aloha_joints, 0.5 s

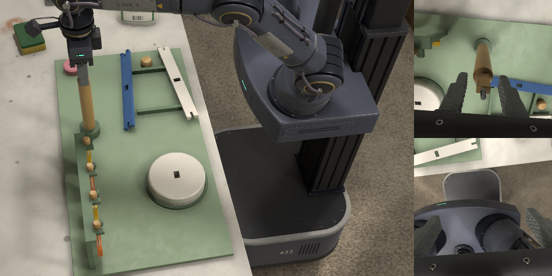R joints -46 -3 -1 105 -14 93 46, 264 -105 331, 0 0 -100, 0 -100 0, 110. L joints -10 42 4 58 -22 84 18, 585 160 220, 0 0 -100, 2 -100 0, 40. Torso joints 455. Camera 556 1132 1216, -16 -60 -78, -98 18 7
[-0.178, 0.741, 0.071, 1.018, -0.388, 1.473, 0.312, 0.36, -0.806, -0.058, -0.016, 1.828, -0.245, 1.625, 0.808, 1.00, 0.455]

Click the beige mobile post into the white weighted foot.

[-0.173, 0.745, 0.069, 1.039, -0.388, 1.448, 0.316, 0.00, -0.806, -0.057, -0.015, 1.827, -0.245, 1.625, 0.809, 1.00, 0.455]
